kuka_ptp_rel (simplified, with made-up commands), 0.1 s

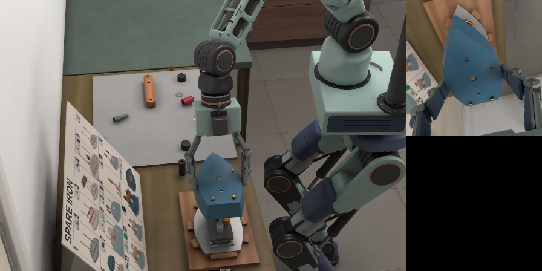R joints -20 26 26 106 8 39 120, 371 404 950, -4 34 -94, -99 -13 0, 100. Torso joints 321. Base. Camera 420 1418 1988, -1 -75 -66, -100 1 1

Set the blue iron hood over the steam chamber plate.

PTP_REL {A1 -0.18, A2 0.76, A3 -0.19, A4 0.25, A5 -0.14, A6 -0.95, A7 -0.13}
GRIP(88.8)
